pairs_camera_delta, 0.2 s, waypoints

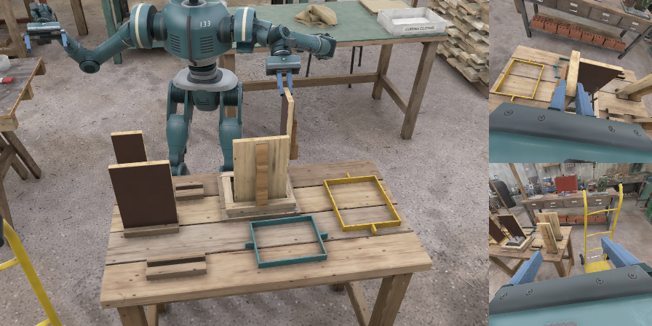R -713 -417 1550, 35 78 -53, -92 17 -36, 110. L 136 -233 1400, 9 96 -28, -99 7 -9, 18. Base. Camera 1063, -1 -78 -62

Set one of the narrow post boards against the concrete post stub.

R: position x=+0 y=+0 z=+0 | L: position x=-8 y=+52 z=-9 rotation rx=+0.1 ry=+0.3 rz=+0.3 grip=-18 | base forward=+0 left=+0 turn_left=+0.0
